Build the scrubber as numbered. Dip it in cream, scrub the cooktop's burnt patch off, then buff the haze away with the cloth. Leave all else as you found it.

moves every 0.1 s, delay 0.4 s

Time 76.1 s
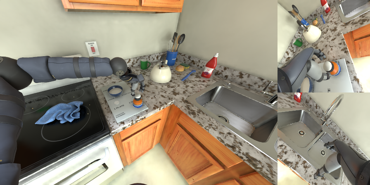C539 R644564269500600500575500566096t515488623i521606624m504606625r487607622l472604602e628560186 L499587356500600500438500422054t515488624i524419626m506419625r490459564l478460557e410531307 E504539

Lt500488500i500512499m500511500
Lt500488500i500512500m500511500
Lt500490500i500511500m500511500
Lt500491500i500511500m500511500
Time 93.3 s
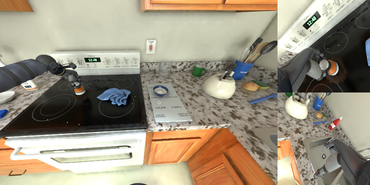C539 R644564269500600500575500566096t515488623i521606624m504606625r487607622l472604602e628560185 L393592383500600500508500400033t513477624i524430625m506429625r490457556l478458551e377544280 E504539

L496518500
L481518505
L466517507
L467517490
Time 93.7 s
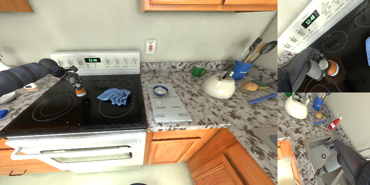C539 R644565270499600500575500566096t515488623i521606624m504606625r487607622l472604602e627560186 L393595384500600501508501400032t511477624i524430625m506429625r490457556l478458551e376545281 E504539

L481516469
L505515460
L528514466e490501480
L543514486e501496501
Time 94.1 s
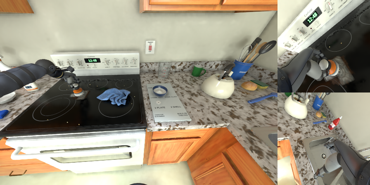C538 R644565270499600500575500566096t515488623i521606624m504606625r487607622l472604602e626560186 L385596386500600502508502400032t514478624i525431625m506430624r490457556l478458551e376547282 E504539

L546514508e511494521
L538514528e520494536
L523514542e526495541
R499500502 L501514547e527500539
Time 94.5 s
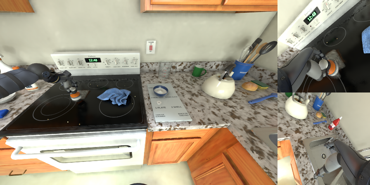C538 R644564270500600500575500566096t515488623i521606624m504606625r487607622l472604602e628560187 L392596373500600503508503400032t512477623i524431625m506429624r490457556l478458551e371548272 E504539

L481514544e524505532
R498499504 L462514530e514508518
L450514512e502508504
L448514490
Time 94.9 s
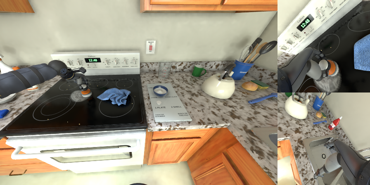C538 R644565270499600500575500566096t515488623i521606624m504606625r487607622l472604602e627560187 L404596386500600501508501400032t512479624i524433624m506431624r490457556l478458551e377545283 E504539

R496498502 L455514471
R496498502 L472514456
L491514450
L515514456
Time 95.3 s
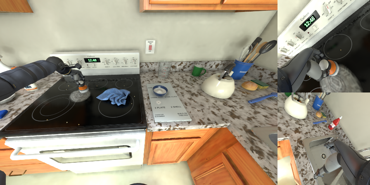C539 R644565269499600500575501566096t515488623i521606624m504606625r487607622l472604602e627560186 L390596395501600501508501400033t515479624i524432625m506432624r490457556l478458551e383546291 E504539

R499500501 L534514468
L544514488e501497501
L546514507e511493521
L538514527e520491535
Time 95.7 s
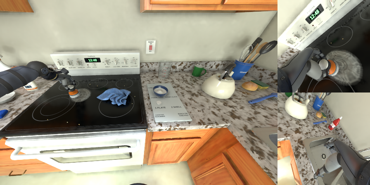C539 R644564270499600500575500566096t515488623i521606624m504606625r487607622l472604602e628560186 L383596378500600503508503400032t514478623i525431625m506430624r490457556l478458551e373548276 E504539

R500500503 L524514542
L502514548
L481514545
L461514530
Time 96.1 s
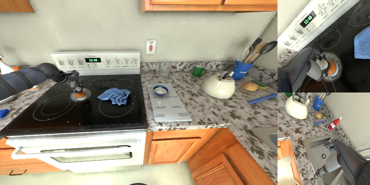C538 R644564270500600500575500566096t515488623i521606624m504606625r487607622l472604602e628560187 L401596376500600502508502400032t511478623i524432625m506430624r490457556l478458551e372547275 E504539

R497499504 L449514512
L448514490
L455514471
R496499502 L472514456e470504458
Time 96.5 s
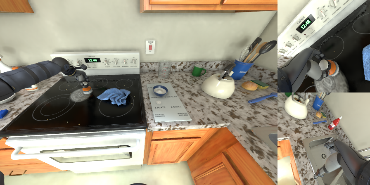C538 R644564269499600500575500566096t515488623i521606624m504606625r487607622l472604602e627560186 L399596394500600501508501400033t514480624i524432624m506432624r490457556l478458551e382545290 E504539

L491514450e472502456
L515514456
R500499501 L534514468
L544514488
